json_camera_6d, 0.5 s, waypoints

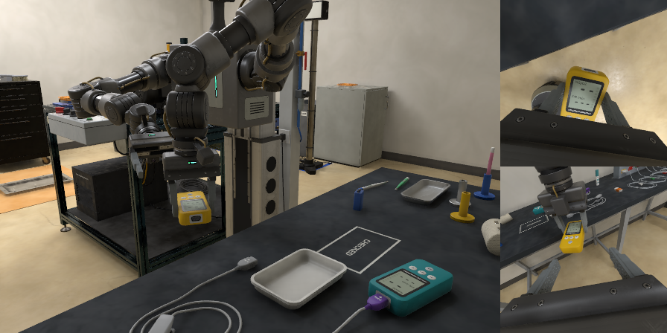R -214 7 920, 40 64 -65, -90 12 -43, 92. L -119 89 801, 1 96 27, -97 8 -25, 64. Camera 352, 0 -96 -28
{"right": {"position": [-0.214, 0.007, 0.920], "rotation": [0.194, -0.755, -0.626, -0.895, 0.125, -0.428], "gripper": 0.092}, "left": {"position": [-0.119, 0.089, 0.801], "rotation": [0.257, 0.259, -0.931, -0.967, 0.076, -0.245], "gripper": 0.064}}

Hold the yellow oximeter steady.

{"right": {"position": [-0.214, 0.006, 0.920], "rotation": [0.194, -0.755, -0.626, -0.895, 0.125, -0.428], "gripper": 0.092}, "left": {"position": [-0.147, 0.087, 0.807], "rotation": [0.442, 0.249, -0.862, -0.897, 0.124, -0.424], "gripper": 0.055}}
